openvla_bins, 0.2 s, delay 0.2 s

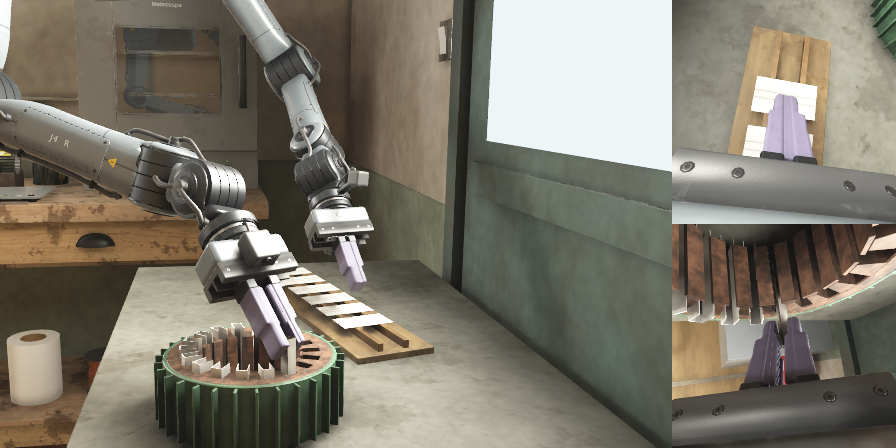R -54 123 742, 46 77 -44, 77 -10 63, 10. L 31 86 1087, 28 81 -51, -91 6 -40, 0. Base. Camera 353, 1 -98 -18

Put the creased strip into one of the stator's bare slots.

128 128 128 128 128 128 19 128 128 128 128 128 128 0 128 128 128
